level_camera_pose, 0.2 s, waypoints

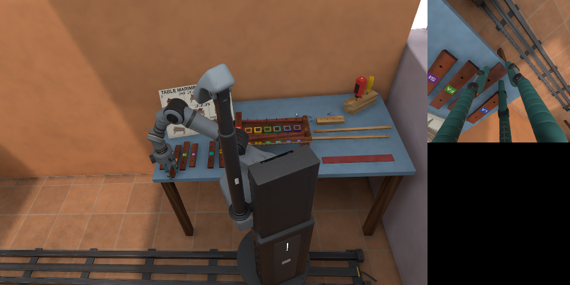R -429 1304 1014, 0 100 0, -9 0 -100, 46. Base. Camera 1329, -11 73 68, 99 15 0
R393826503500600500491500400046 B500500500

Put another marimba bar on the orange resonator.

R393828503500600500491500400046
